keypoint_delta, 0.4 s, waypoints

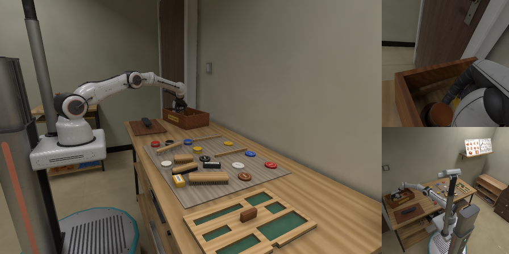R -135 388 1620, -27 96 7, 24 0 97, 28, tips 22 32 177, 21 99 178, 9 64 88, -15 61 80, -31 59 72. Base. Camera 440, 0 29 96, 100 -1 0

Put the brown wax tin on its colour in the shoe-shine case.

R495505502504500514496500485t500516497i502485497m500500500r500500499l501500500
